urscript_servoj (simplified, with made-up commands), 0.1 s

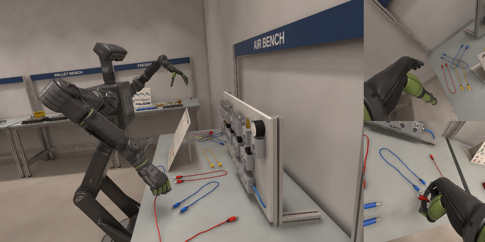R joints 22 109 -72 123 -151 24 -79, 277 -465 71, -5 23 -97, 85 -50 -16, 1, tips 17 35 106, 19 57 108, 6 45 63, -10 43 56, -22 42 51. L joints 106 87 -69 105 89 -91 18, 403 448 412, -1 -1 -100, -100 1 1, 96, tips 15 12 123, 21 -106 124, 4 -106 125, -13 -107 122, -28 -104 102. Torso joints 461. Base. Camera 399 -1228 554, 0 97 -25, 99 -2 -11
right: servoj([0.3845, 1.9097, -1.2553, 2.1550, -2.6343, 0.4142, -1.3868])
right: rq_move(253)
right: set_thumb([0.017, 0.035, 0.106])
right: set_index([0.019, 0.057, 0.108])
right: set_middle([0.006, 0.045, 0.063])
right: set_ring([-0.010, 0.043, 0.056])
right: set_little([-0.022, 0.042, 0.051])
left: servoj([1.8472, 1.5140, -1.2025, 1.8281, 1.5604, -1.5799, 0.3092])
left: rq_move(0)
left: set_thumb([0.015, 0.012, 0.123])
left: set_index([0.021, -0.106, 0.124])
left: set_middle([0.004, -0.106, 0.125])
left: set_ring([-0.013, -0.107, 0.122])
left: set_little([-0.028, -0.104, 0.102])
set_torso([0.461])
set_base([0.000, 0.000, 0.0000])

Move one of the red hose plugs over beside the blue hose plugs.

right: servoj([0.4718, 1.8987, -1.3714, 2.1830, -2.7805, 0.4334, -1.3333])
right: rq_move(255)
right: set_thumb([0.020, 0.055, 0.094])
right: set_index([0.023, 0.037, 0.094])
right: set_little([-0.021, 0.041, 0.051])
